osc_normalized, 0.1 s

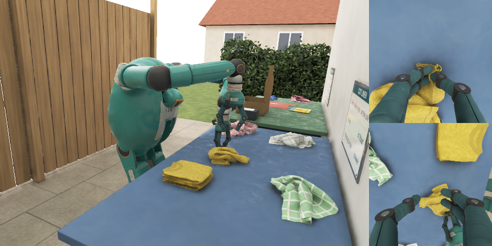R 531 -197 1019, 0 1 -100, -100 -4 0, 40, tips 0 -29 145, 12 28 147, -12 28 147. L 440 9 844, 2 1 -100, 55 84 2, 0, tips 0 8 146, 12 -4 148, -12 -6 145. Base. Camera 794 -1176 1290, -42 87 -26, 89 45 4

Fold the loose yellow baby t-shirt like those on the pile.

[-0.016, 0.019, -0.051, -0.001, -0.001, 0.055, 0.50, 0.000, 0.008, -0.001, 0.000, -0.009, -0.001, 0.000, -0.009, -0.001, -0.003, 0.020, 0.023, 0.000, 0.000, -0.032, 1.00, 0.000, 0.000, 0.000, 0.000, 0.000, 0.000, 0.000, 0.000, 0.000, 0.000, 0.000, 0.000]
